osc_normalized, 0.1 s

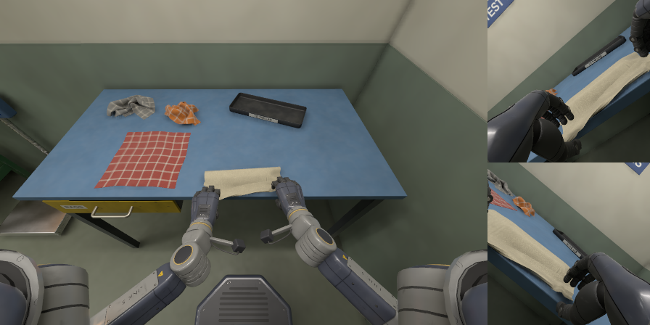R 411 -114 895, 50 9 -86, 85 14 50, 33, tips 15 23 124, 21 71 126, 4 71 125, -13 72 122, -28 74 109. L 379 94 894, 50 -1 -87, -87 2 -50, 33, tips 15 -23 124, 21 -71 125, 4 -71 125, -12 -72 121, -28 -74 110. Base. Head 0 52. Camera 106 0 1463, 61 0 -79, 0 -100 0

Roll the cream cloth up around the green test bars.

[0.001, 0.002, 0.013, -0.007, 0.041, -0.001, 0.16, 0.000, -0.007, 0.000, 0.000, 0.007, 0.000, 0.000, 0.011, 0.000, 0.000, 0.008, 0.000, 0.000, 0.008, 0.000, -0.001, 0.002, 0.017, 0.000, 0.041, -0.007, 0.15, 0.000, 0.009, 0.000, 0.000, -0.006, 0.000, 0.000, -0.006, 0.000, 0.000, 0.000, 0.000, -0.003, -0.011, 0.000, 0.000, 0.000, 0.000, 0.000, 0.000]
